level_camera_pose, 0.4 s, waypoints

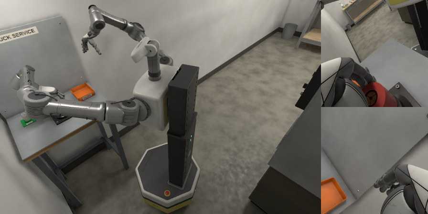R -491 562 1169, 0 100 0, -91 0 41, 104, tips 9 -10 133, 25 112 135, 7 113 135, -11 113 131. L -700 763 876, 0 100 -2, -80 -1 -59, 50, tips 13 -18 134, 25 -84 135, 6 -84 135, -11 -80 131. Base. Camera 1751, -3 68 73, 100 4 0
R377640542500600500409500541104t500500500i500500500m500500500r500500500 L325691469500600498420499441050t500500500i500500500m500500500r500500500 B500500500

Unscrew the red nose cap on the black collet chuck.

L325691468500600499496499400035t504460488i497524495m500514496r500503500
